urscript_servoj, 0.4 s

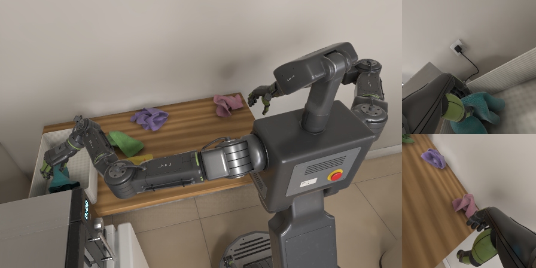R joints 87 43 -93 125 47 -67 66, 448 -68 1019, 8 3 -100, 90 43 8, 57, tips 15 11 124, 21 83 126, 4 83 126, -12 83 122, -28 85 109. L joints 44 78 -44 66 26 -83 89, 371 787 1013, -6 31 -95, 16 -93 -32, 6, tips 8 -36 124, 22 -55 125, 4 -59 127, -12 -78 122, -27 -83 109. Torso joints 478. Base. Camera -444 442 1863, 68 -19 -71, -29 -95 -3
servoj([1.5132, 0.7529, -1.6191, 2.1892, 0.8278, -1.1649, 1.1484]) # right
rq_move(104) # right
set_thumb([0.015, 0.011, 0.124]) # right
set_index([0.021, 0.083, 0.126]) # right
set_middle([0.004, 0.083, 0.126]) # right
set_ring([-0.012, 0.083, 0.122]) # right
set_little([-0.028, 0.085, 0.109]) # right
servoj([0.7661, 1.3585, -0.7757, 1.1476, 0.4556, -1.4550, 1.5604]) # left
rq_move(238) # left
set_thumb([0.008, -0.036, 0.124]) # left
set_index([0.022, -0.055, 0.125]) # left
set_middle([0.004, -0.059, 0.127]) # left
set_ring([-0.012, -0.078, 0.122]) # left
set_little([-0.027, -0.083, 0.109]) # left
set_torso([0.478])
set_base([0.000, 0.000, 0.0000])

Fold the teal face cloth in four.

set_thumb([0.015, 0.010, 0.125]) # right
set_ring([-0.013, 0.083, 0.122]) # right
servoj([0.8141, 1.3209, -0.7816, 1.0735, 0.3442, -1.4967, 1.5714]) # left
rq_move(255) # left
set_thumb([0.017, -0.057, 0.116]) # left
set_index([0.020, -0.046, 0.121]) # left
set_middle([0.005, -0.049, 0.122]) # left
set_ring([-0.012, -0.077, 0.122]) # left
set_base([0.000, 0.000, 0.0001])
